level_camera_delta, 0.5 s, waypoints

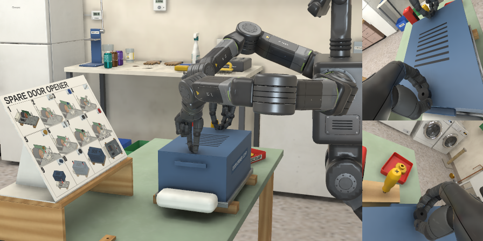R 136 430 1827, 0 100 0, 78 0 63, 18, tips 14 31 124, 23 64 125, 5 63 124, -10 42 57, -22 42 51. L 38 429 1544, 0 100 0, 14 0 -99, 18, tips 17 -31 124, 23 -63 125, 6 -64 125, -10 -42 56, -22 -41 51. Base. Camera 630, 0 22 98, 100 0 0

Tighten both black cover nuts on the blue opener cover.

R500500500500623500485t505525490i498488496m501490496r500500500l501500500 L498500500501626500485t498475491i498513496m499512494r499499499l500500500 B500500500
